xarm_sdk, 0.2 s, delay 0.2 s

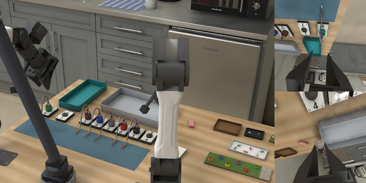R 410 -205 74, 47 -5 -88, 21 98 5, 24. L 335 242 126, 54 -13 -83, 28 96 3, 42. Camera -740 -488 778, 83 28 -47, 33 -95 1
right.set_servo_cartesian([410.3, -205.0, 74.2, 176.5, 28.0, 166.4])
right.set_gripper_position(268)
left.set_servo_cartesian([334.5, 242.2, 125.7, 178.1, 33.5, 162.6])
left.set_gripper_position(476)

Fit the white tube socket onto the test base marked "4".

right.set_servo_cartesian([380.0, -246.5, 47.5, 181.7, 43.5, 159.1])
right.set_gripper_position(155)
left.set_servo_cartesian([334.5, 242.2, 125.6, 178.1, 33.4, 162.6])
